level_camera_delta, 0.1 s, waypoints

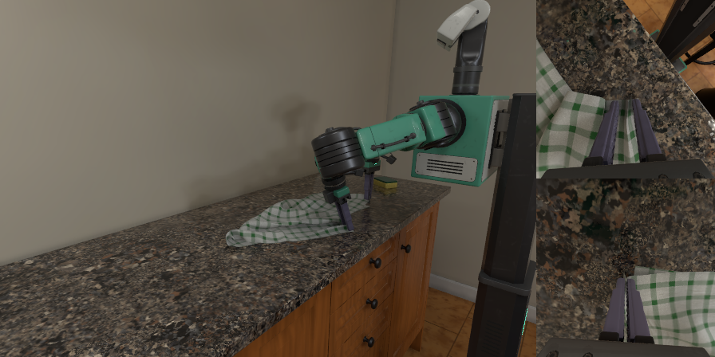R 380 371 1231, 0 100 0, -75 0 -66, 3. L 247 390 981, 33 94 11, 30 0 -95, 20. Camera 405, 0 24 97, 100 0 0

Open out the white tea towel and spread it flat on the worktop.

R499500500500500500502 L500505503500500500485
